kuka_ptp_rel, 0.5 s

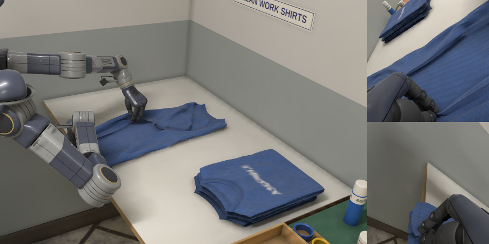R joints 40 53 -100 113 57 -45 -7, 339 68 821, 5 23 -97, 19 95 24, 0, tips 14 40 125, 24 49 125, 6 50 125, -10 43 56, -22 42 51. L joints -22 87 109 52 -63 -83 -108, 617 126 824, 0 0 -100, -32 95 0, 0, tips 14 -40 125, 24 -46 124, 6 -49 126, -10 -43 56, -22 -42 51. Torso joints 510. Base. Camera -120 -1306 1692, 50 73 -47, 84 -54 7

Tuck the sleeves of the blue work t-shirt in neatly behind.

R: GRIP(0.2)
L: PTP_REL {A1 -1.32, A2 0.60, A3 -0.50, A4 0.01, A5 0.03, A6 0.17, A7 1.53}
